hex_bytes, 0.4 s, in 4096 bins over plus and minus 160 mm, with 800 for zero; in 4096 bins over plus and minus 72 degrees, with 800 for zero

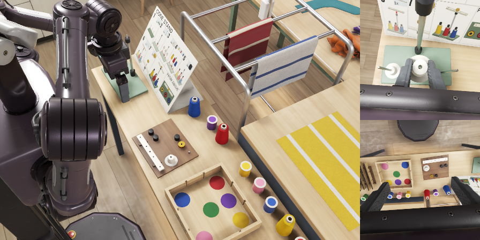R -171 707 641, 0 100 0, -48 0 88, 110. L -304 1140 1200, 52 81 28, 48 0 -88, 26. Base. Camera 1327, 0 81 59, 100 0 0

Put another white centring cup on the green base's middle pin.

80080080080080080000079880089C800800800D0A800800800
